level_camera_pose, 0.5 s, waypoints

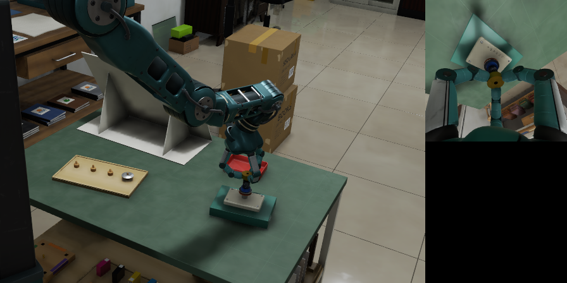R 152 764 1226, 21 98 -3, 96 -21 -16, 24, tips 0 -21 136, 17 10 135, -17 10 135. Base. Camera 871, 4 47 88, 100 -7 0
R538691556521598497596479484024t500500500i500500500m500500500 B500500500

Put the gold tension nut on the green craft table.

R538691558512598517555479581009t500507496i491495494m508495495 B501500500
